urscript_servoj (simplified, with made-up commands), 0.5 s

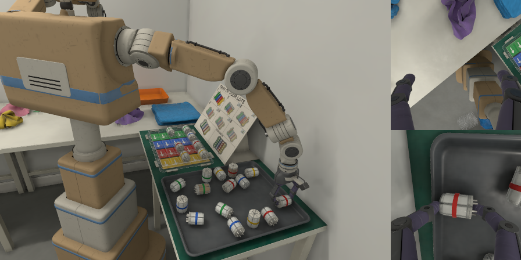R joints 48 83 -138 50 7 28 -33, 97 -777 37, 11 -13 -99, -65 74 -17, 46, tips 0 -32 146, 0 31 146. L joints 125 24 -111 90 -84 31 -118, 413 228 373, 0 0 -100, 0 -100 0, 126, tips 0 75 146, 0 -74 147. Torso joints 610. Base. Camera -632 -662 634, 85 28 -45, 34 -94 5
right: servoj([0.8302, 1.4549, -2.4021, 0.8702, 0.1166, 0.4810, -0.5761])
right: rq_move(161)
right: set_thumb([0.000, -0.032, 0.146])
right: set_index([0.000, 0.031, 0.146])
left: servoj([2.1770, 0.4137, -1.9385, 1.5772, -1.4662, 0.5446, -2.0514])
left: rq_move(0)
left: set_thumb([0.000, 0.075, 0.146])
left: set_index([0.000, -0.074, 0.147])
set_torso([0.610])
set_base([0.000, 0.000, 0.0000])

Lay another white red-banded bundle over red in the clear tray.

right: servoj([1.0513, 1.7818, -1.9137, 1.3128, -0.5988, 0.2468, -1.1928])
right: rq_move(192)
right: set_thumb([0.000, -0.021, 0.144])
right: set_index([0.000, 0.017, 0.143])
left: servoj([2.1765, 0.4137, -1.9398, 1.5753, -1.4657, 0.5447, -2.0533])
set_base([0.000, 0.000, 0.0004])
